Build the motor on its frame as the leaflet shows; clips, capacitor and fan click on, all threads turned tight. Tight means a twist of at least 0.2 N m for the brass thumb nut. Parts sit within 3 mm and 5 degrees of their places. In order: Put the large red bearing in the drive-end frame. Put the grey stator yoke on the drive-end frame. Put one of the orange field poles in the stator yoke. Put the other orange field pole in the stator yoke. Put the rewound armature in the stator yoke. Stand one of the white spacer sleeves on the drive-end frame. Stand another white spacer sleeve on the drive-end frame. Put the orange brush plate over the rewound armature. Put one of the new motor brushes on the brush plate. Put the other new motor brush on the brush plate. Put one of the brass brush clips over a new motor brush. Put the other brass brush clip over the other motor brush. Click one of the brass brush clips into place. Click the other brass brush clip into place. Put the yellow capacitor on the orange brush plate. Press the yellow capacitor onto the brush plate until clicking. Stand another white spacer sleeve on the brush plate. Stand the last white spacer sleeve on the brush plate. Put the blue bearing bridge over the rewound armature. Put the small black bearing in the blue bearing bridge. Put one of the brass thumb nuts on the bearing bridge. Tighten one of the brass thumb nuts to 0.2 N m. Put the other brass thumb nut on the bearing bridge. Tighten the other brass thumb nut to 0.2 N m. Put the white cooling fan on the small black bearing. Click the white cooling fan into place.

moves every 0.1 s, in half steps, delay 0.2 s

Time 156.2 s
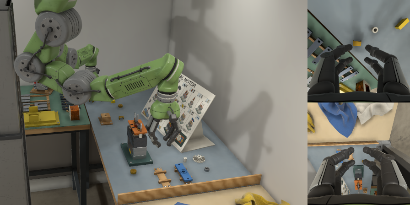C525 R519656519500600500404500471020t518482647i518518646m482518647r482482647e448620535 L425713728500600500592500462030t518523646i518477647m482476646r482523646e408635654

hold
L490510503498504499500
L485520507498510499500
L489524504
L493522502
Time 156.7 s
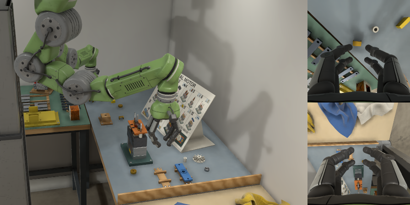C525 R519656519500600500404500471020t518482647i518518646m482518647r482482647e448620535 L424716729500600499591500458030t518523646i518477647m482476646r482523646e408635656

L497518500
L498512499
L500506497
hold
hold
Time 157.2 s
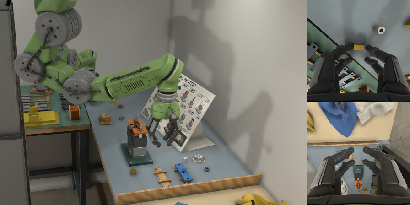C525 R519656519500600500404500471020t518482647i518518646m482518647r482482647e448620535 L424720729500600499591500458030t518523646i518477647m482476646r482523646e408637657

Lt500497500i500503500m500502500r500498500
Lt500495500i500505500m500505500r500495500
Li500505500
Lt500495500i500505500m500505500r500495500
Lt500498500i500502500m500505500r500495500
Lt500501500i500501500m500505500
